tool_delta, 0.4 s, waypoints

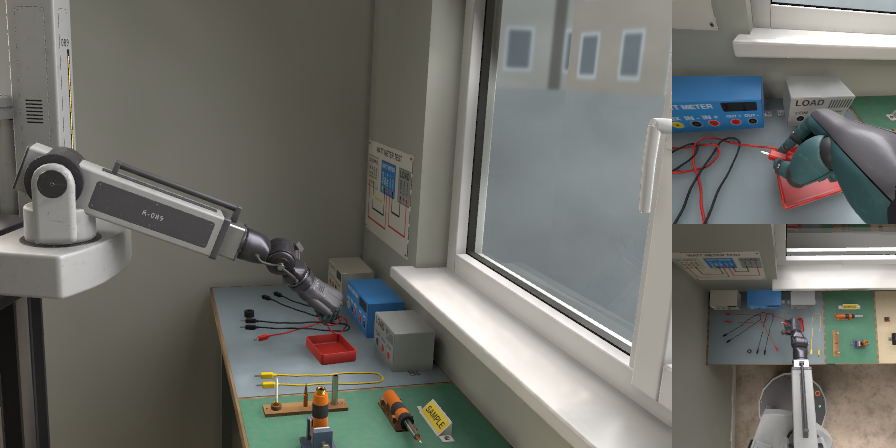R -1 601 1647, 0 85 53, 97 13 -20, 0, tips 14 42 122, 17 63 122, 7 33 70, -8 29 64, -17 31 57. Base. Camera 678, 1 22 98, 100 -4 0

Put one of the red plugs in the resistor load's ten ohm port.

R464542472469503545500t503519491i502482495m500500500r500500499l500500501 B500500500
